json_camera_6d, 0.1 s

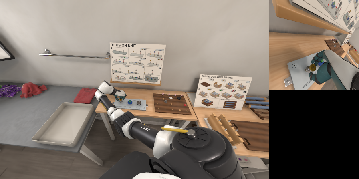R -128 87 816, -2 74 67, 86 -33 39, 30, tips 13 24 124, 24 69 125, 7 69 126, -10 41 59, -22 41 54. Base. Head -37 41. Camera 1483, 1 -74 -67
{"arm": {"position": [-0.128, 0.087, 0.816], "rotation": [-0.516, -0.580, 0.630, 0.856, -0.334, 0.393], "gripper": 0.030, "thumb": [0.013, 0.024, 0.124], "index": [0.024, 0.069, 0.125], "middle": [0.007, 0.069, 0.126], "ring": [-0.010, 0.041, 0.059], "little": [-0.022, 0.041, 0.054]}, "base": [0.000, 0.000, 0.000], "head": [-0.642, 0.719]}

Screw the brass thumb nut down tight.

{"arm": {"position": [-0.128, 0.087, 0.816], "rotation": [-0.805, -0.410, 0.429, 0.593, -0.536, 0.601], "gripper": 0.031, "thumb": [0.014, 0.023, 0.124], "index": [0.024, 0.070, 0.125], "middle": [0.007, 0.070, 0.126], "ring": [-0.010, 0.040, 0.063], "little": [-0.021, 0.039, 0.056]}, "base": [0.000, 0.000, 0.000], "head": [-0.642, 0.719]}
